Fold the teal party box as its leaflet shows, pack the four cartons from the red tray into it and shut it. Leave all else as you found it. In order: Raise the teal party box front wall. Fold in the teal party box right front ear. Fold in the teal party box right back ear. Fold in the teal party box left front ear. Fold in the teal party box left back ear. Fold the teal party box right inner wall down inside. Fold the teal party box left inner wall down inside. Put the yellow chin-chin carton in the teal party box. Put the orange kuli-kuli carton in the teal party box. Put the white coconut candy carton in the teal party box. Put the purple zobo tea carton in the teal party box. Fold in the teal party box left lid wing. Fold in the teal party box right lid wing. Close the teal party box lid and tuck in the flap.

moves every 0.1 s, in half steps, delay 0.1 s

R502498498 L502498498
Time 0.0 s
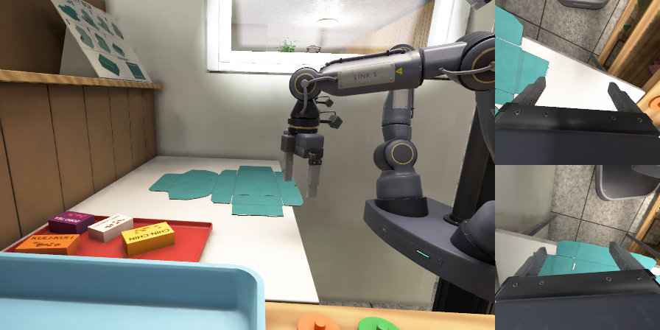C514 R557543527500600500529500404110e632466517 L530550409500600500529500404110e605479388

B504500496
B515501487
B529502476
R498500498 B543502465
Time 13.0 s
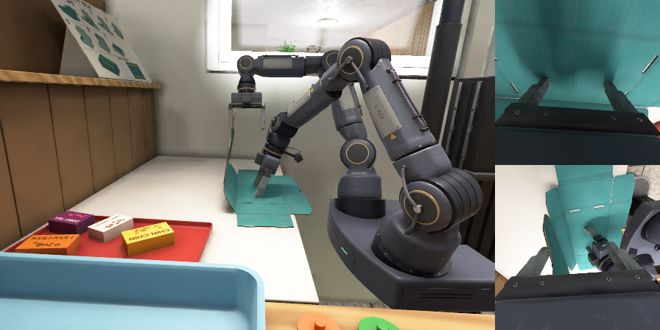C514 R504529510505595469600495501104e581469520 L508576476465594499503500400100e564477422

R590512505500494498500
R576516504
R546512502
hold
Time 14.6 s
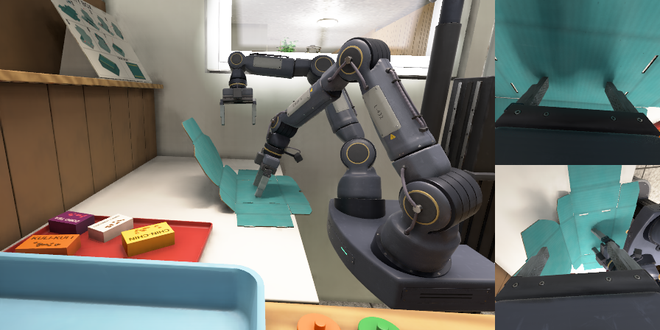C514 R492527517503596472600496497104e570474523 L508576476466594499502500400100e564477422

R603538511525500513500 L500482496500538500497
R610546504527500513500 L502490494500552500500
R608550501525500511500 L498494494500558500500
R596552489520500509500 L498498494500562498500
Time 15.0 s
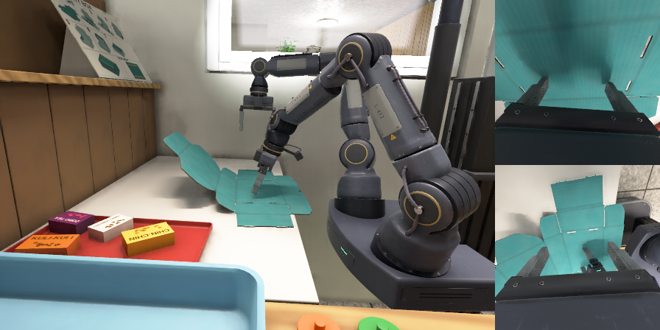C514 R513536520494599490600505497104e596466513 L508574475467594508473499404100e559475413

R579552472516500507500 L498498496500564498497
R559554447510500503500e552496463 L498500496500564498500
R542556428 L498498496498564500500
R532556418502500500500 L498500494500564500500
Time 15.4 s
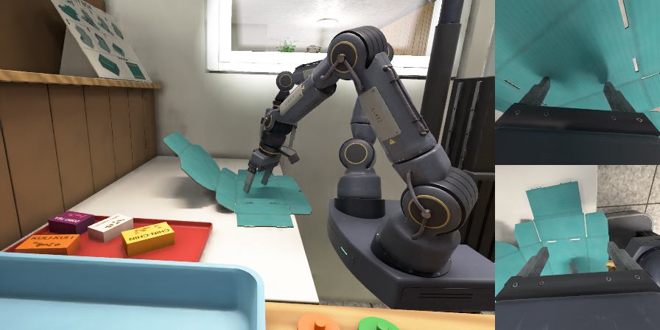C514 R528547512490599500599510498104e609465505 L507573475476595521432499427095e550477402

R528556411 L500500496500564498497
R525556407 L500500496500564498500
R524558413 L498500496498562500500
R519560433 L498502494498560500500
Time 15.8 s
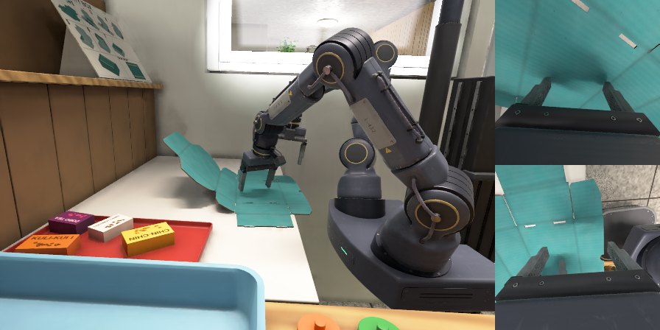C514 R534560494489599501599511498104e607465508 L506573474489595529406500466092e541482393

R512556459 L500506496500552498500
R505536482 L502514498500532498500
L502524498500514500500
L502528500
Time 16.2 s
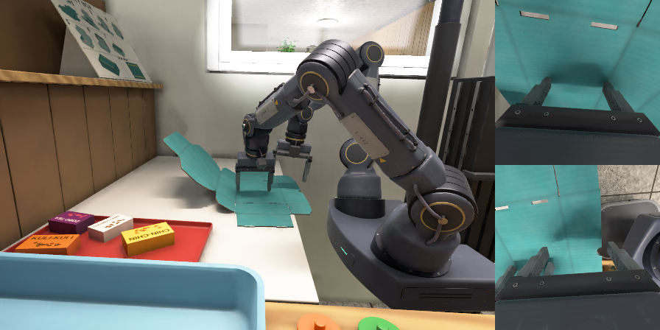C514 R535569486490599500599510498104e600465511 L506576474499595531400500496092e535488390

L502528498
L502530498
hold
R500500500
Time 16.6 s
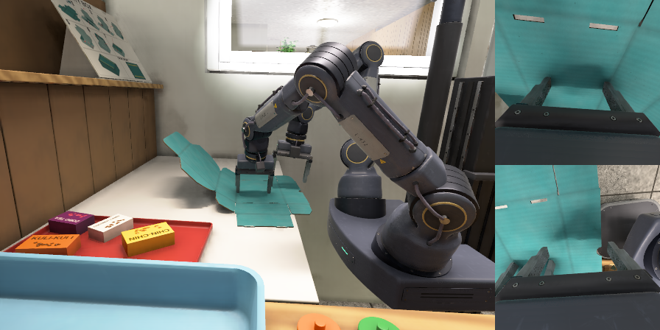C514 R536569486490599500599510498104e600465511 L506576474499595532400500497091e534488390

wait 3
R498500502
hold
R498500502
hold
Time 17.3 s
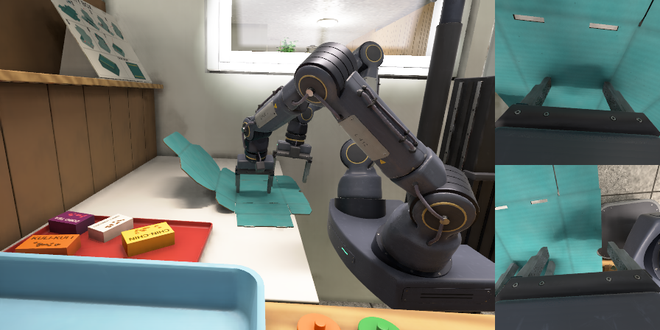C514 R535569486490599500599510498104e600465511 L506576474499595532400500497091e534488390

hold
R500500500
R500508500
R498522500
R498532500
